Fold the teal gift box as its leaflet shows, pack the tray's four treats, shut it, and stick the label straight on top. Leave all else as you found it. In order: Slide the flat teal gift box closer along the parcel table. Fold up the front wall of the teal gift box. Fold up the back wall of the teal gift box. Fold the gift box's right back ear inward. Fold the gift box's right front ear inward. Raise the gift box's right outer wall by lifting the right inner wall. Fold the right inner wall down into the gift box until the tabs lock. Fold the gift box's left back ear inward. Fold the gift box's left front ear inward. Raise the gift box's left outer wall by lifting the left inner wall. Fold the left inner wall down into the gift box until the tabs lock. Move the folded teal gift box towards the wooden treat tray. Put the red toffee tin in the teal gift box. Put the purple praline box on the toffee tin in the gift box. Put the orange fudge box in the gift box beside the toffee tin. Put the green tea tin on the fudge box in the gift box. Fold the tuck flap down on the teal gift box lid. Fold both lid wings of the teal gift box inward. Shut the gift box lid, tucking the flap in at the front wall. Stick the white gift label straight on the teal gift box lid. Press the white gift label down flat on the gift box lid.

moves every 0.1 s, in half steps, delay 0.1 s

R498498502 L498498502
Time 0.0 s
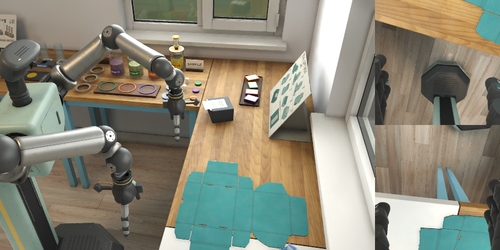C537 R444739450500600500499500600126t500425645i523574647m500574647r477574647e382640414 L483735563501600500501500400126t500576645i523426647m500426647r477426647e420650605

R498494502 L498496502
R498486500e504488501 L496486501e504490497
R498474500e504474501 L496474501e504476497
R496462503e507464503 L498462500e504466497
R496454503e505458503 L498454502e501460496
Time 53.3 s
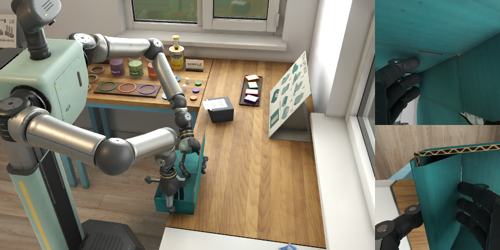C537 R478770485508600495516504599031t500483644i523534646m500532646r477532646e445661430 L500769529520559422598493520046t500532645i523468646m500469646r477469646e455681638

R500496496522498496500t500511497i500495500m500495500r500495500
R500496494524498496500t500512495i500494499m500494499r500494499e466498448
R502496494524498496500t500513495i500494499m500493499r500494499
R502496496524498494500t500513495i500494499m500493499r500493499
R500496496524498494500t500513495m500494499
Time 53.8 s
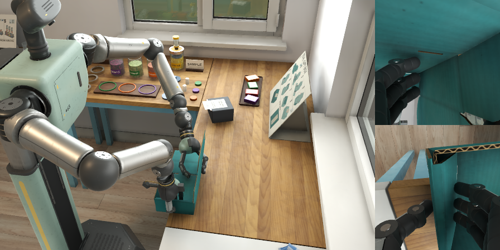C537 R478769484511599513515485598023t500487644i523529646m500528646r477528646e437661418 L500769529520559422598493520046t500533645i523469646m500469646r477469646e455681638

R500496496524498496500t500514495i500495500m500494499r500494499
R500496498518498497500t500515494i500495499m500494499r500494499
Ri500495499m500493498r500493498
Rt500515493i500494498m500492498r500492498
Rt500516493i500493499m500491498r500491498
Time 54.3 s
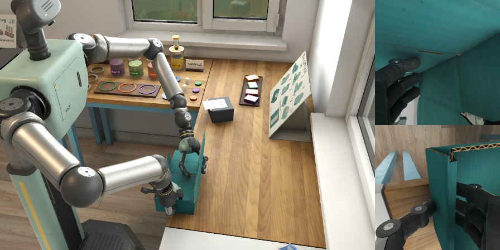C537 R477769484514595529513469594017t500491643i523526646m500525646r477525646e429664409 L500769529520559422598493520046t500533645i523469646m500469646r477469646e455681638

Rt500517492
R500496502506500500500i500493499r500491498
R500496500514498499500t500519491i500493498m500491498
R500496500512498497500t500519490i500493498r500491497 Li500493503
Rt500519490i500492498m500490497r500490497 Lt500499499i500493503
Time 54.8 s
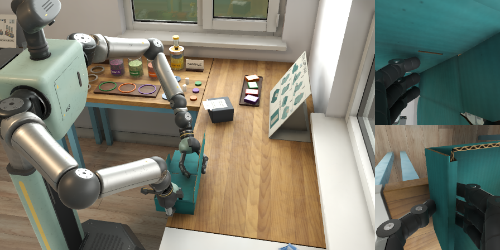C537 R477769483514593534512464593015t500491643i523525646m500524646r477524646e426665407 L500769529520559422598493520046t500533645i523469646m500469646r477469646e455681638

R500496504504500500500 Li500493504
Rt500520489i500490497m500489496r500489496
Lt500499500
Rt500521488m500488496r500488496
R500498504504500500500
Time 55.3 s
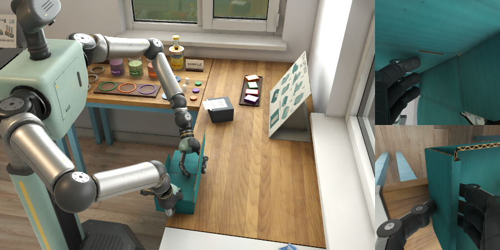C537 R477769483514592535512463592015t500491643i523525646m500524646r477524646e426665406 L500769529520559422598493520046t500533644i523469647m500469646r477469646e455681638

R500496502510498499500t500522488i500489497m500487496r500487496
R500496502510498497500t500523487 Li500492503
Ri500488496m500486495r500486495
R500496502504500500500t500524486i500487496 Lt500498500
hold
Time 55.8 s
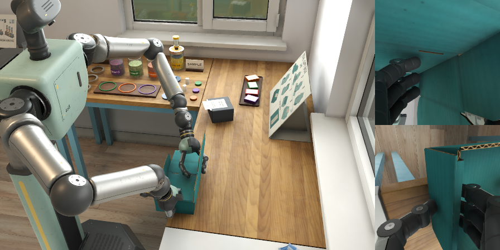C537 R477769483515591539511459591014t500492643i523525646m500524646r477524646e424666405 L500769529520559422598493520047t500533645i523469647m500469646r477469646e455681638

Li500492503
Rm500485495r500485495
R500496504498500500500t500519490i500490497m500488496r500488496 Li500491503
R500496506492500501500t500513494i500493498m500491497r500491497
R501496510486502503500t500507497i500496499m500496499r500496499
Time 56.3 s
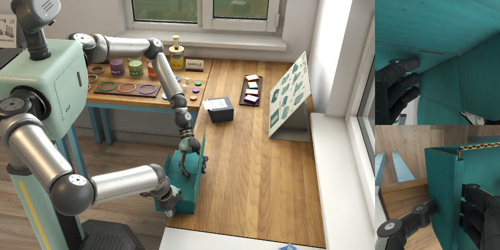C537 R477769483514592537511461592015t500492643i523525646m500524646r477524646e425666406 L500769529520559422598493520046t500533645i523469647m500469646r477469646e455681638

R503496514478502506500t500501500i500499500m500500501r500500501
R503498518470502506500t500501499i500501500m500501500r500501500
R504500520464504507500 Lt500498500
R503504518462504507500e568482583
R501508514462502507500t500505498e565486591 Li500491502
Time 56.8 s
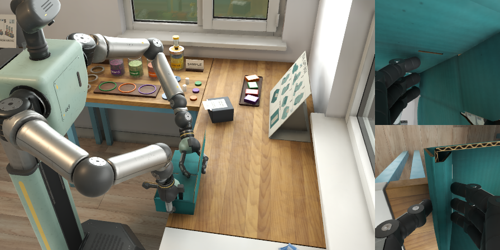C537 R478768485511599513515485598022t500485645i523526646m500525646r477525646e435663416 L500769529520559422598493520046t500533645i523469647m500469646r477469646e455680638

R501510514464502507500t500507497e557494594
R501510514466504507500t500509497e552502598
R501510512470504506500t500511496e541504589
R501510510476502504500t500505498i500501500m500501500r500501500
R501508508484500503500t500511496i500496500m500497500r500496500
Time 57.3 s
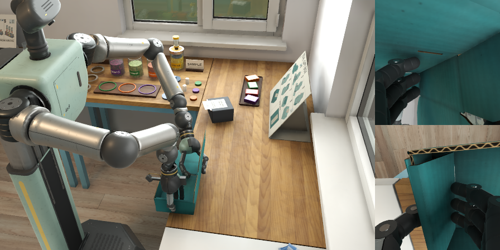C537 R478770486506598483517516597025t500483645i523526646m500525646r477525646e449660439 L500769529520559422598493520046t500533645i523468646m500469646r477469646e455681638

Rt500521490i500490498m500491498r500490498
R498504504498500500500t500533482i500485496m500485496r500485496 Li500492503
Rt500533481i500486496m500486496r500486496
Rt500533481r500487496
Rt500531482
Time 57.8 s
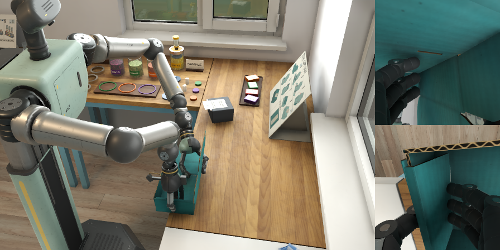C537 R478770485505597478517521596012t500487643i523518645m500517645r477517645e451661444 L500769529520559422598493520046t500533645i523468646m500469646r477469646e455681638

Rt500528484i500493498
Ri500493498r500492497
Li500492504
R503500516504500500500m500494498
R501498512510500497500i500495498
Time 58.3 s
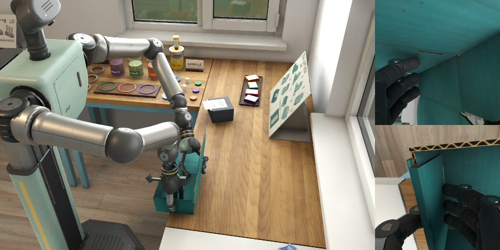C537 R478771484505597478517521596006t500490643i523514644m500514643r477514644e451661444 L500769529520559422598493520046t500533645i523469646m500469646r477469646e455681638

R501494508518498497500t500525485
R500494506522498496500 Lt500498500
R502492504524498494500t500526485i500492497m500492497r500491497
R502492504528496494500
R502492504528496494500m500491497
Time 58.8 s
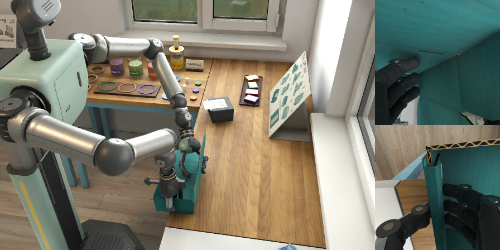C537 R477770484508600494516504599004t500492642i523514644m500514644r477514644e446661432 L500769529520559422598493520046t500533645i523469647m500469646r477469646e455680638

R502494504530498494500t500524486r500490496
R502494504526498494500i500490496m500490496
R504494506516498497500r500489496
Rm500489495r500488495
hold
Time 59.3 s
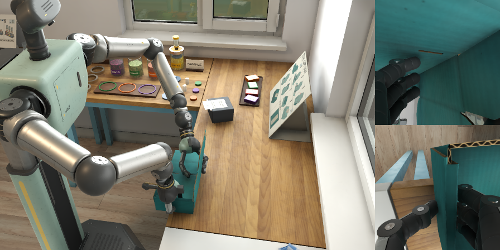C537 R477769484511598514514485598003t500494642i523515645m500515645r477515645e437663418 L500768529520559422598493520046t500533645i523469647m500469646r477469646e455680638

hold
R503498508486502503500 Lt500497500
R503500510468502506500t500522487i500489495e554482574 Li500491503
R503500510460504507500e561482596
R503500510462504505500t500517491i500492497m500491497r500491496
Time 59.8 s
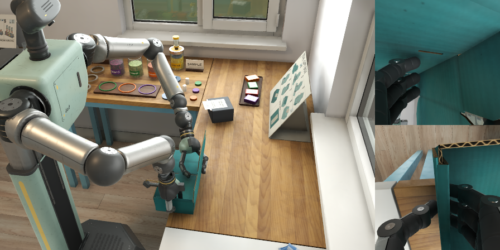C537 R477770484508600499515500599003t500493642i523515645m500515644r477515645e442661425 L500769529520559422598493520046t500533645i523469647m500469646r477469646e455681638

R503498508476502504500t500507497i500498499m500497499r500497499
Rt500501499i500501500m500501500r500501500
R500498502t500501499r500502501
Ri500502500m500502500 Li500492503
Rt500502498i500502500m500502500r500502500 Lt500499499
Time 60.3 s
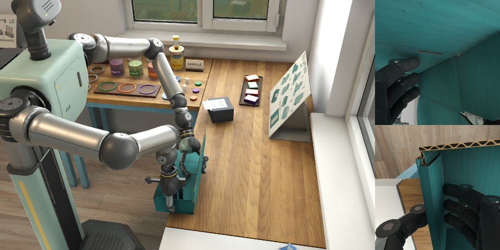C537 R478770484506599485517513598008t500489644i523515644m500515644r477516645e448660437 L501769529520559422598493520045t500532645i523468647m500469646r477469646e455681638

Rt500501498i500503501m500503501r500502500
Ri500501501m500501501r500501500
Rt500503497i500499500r500499500
Rm500498500r500498500
R500494498t500504497i500497499m500497499
R500470498508500503500t500504498i500498500 Lt500498500i500492503
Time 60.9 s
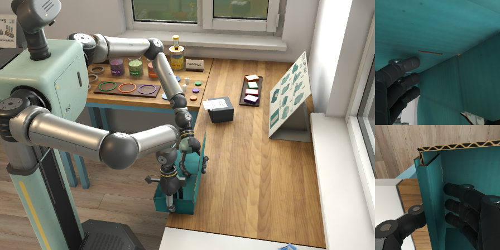C537 R478770484506599485517514598011t500488643i523517645m500517645r477516645e448660437 L500769529520559422598493520046t500533645i523469647m500469646r477469646e455681638

R498444496517500507500t500505498
R496432496521500506500m500499500
R496438494519498507500t500495502i500503502m500503502r500502502
R497460484512500505500t500493503i500500502m500500502r500499502
R496488476504500504500t500499501i500500501m500501501r500499500
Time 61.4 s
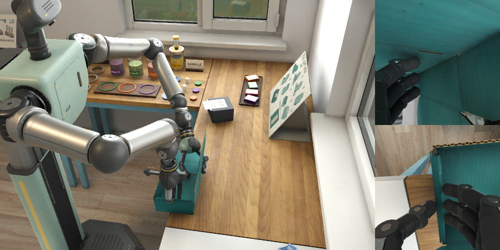C537 R477757484502600498516502599007t500490642i523515645m500515645r477516645e443654427 L500769529520559422598493520046t500533645i523469647m500469646r477469646e455681638

R499506482t500509497i500495498m500496499r500495498
R500514494t500498501i500499500m500499500r500499500e502500500 Lt500498500
R500518500t500500501i500498500m500499500r500498500 Li500492502
R500518500t500493502i500501501m500501501r500502501
R500526498t500496502m500502502r500503502
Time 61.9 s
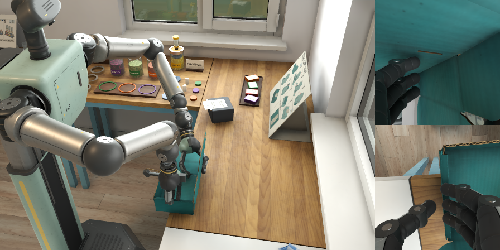C537 R477757481500600500516500599007t500488643i523513645m500513645r477512645e442653424 L500769529520559422598493520046t500533645i523469647m500469646r477469646e455681638

R500530498i500504502
R500532496t500498501i500506504m500505504r500506504
Rm500507504r500508504 Li500492503
Ri500509505m500508505r500510505
Ri500511505m500510505r500512505
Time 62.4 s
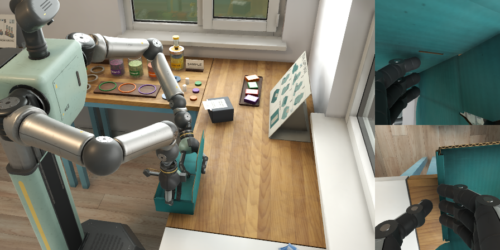C537 R477757482501600501516499599007t500484645i523509644m500509644r477508644e442654425 L500769529521559422598492520046t500533645i523469646m500469646r477469646e455681638

Ri500512506m500511506r500513506 Li500491503
Ri500513506m500512506r500514506
Ri500514506m500512506r500515506
Ri500514506m500513506r500516506
R500538494i500515506m500513506 Li500490503
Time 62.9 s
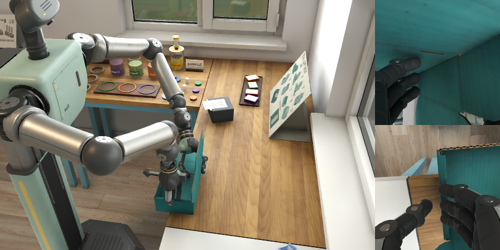C537 R477757482501600501516499599010t500484645i523511645m500511645r477510645e442654424 L500769529521559422598492520046t500533645i523470646m500469646r477469646e455681638

R500540496m500513506r500517505
R500544496i500516505m500514506r500517505
R500544498r500518506
Ri500517506m500515506 Li500489503
Ri500518506m500516506r500519506
Rr500520506
Ri500519506m500517506r500521506
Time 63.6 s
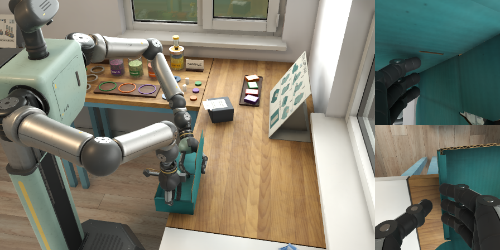C537 R477757482501600501516499599010t500484645i523511645m500512646r477511646e442654424 L500769529521559422598492520046t500533645i523470646m500469646r477469646e455681638

R500532498t500497500i500523506m500521506r500524505 Li500488503
R500506498t500493500i500528505m500526505r500530504
R509494511t500490500i500532503m500530503r500533502
R522490524500500500500t500489500i500517498m500517499r500512498
R522496526t500488500i500500497m500501497r500498497
R511522515t500488500i500495497m500497497r500494498
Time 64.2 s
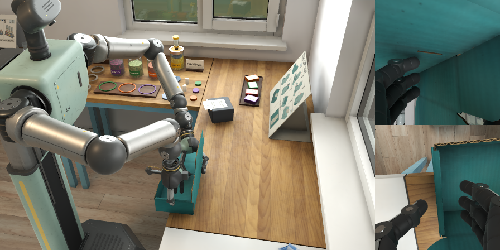C537 R479756484500600501516499599045t500476645i523540650m500539650r477541649e443653427 L501769529520559422598493520045t500532645i523468646m500469646r477469646e455681638

R504542506i500495498m500496498r500496499
R504546502 Lt500500501
R504546504r500499500e507522516 Lt500501500
R502546504
R502544504 Li500490504
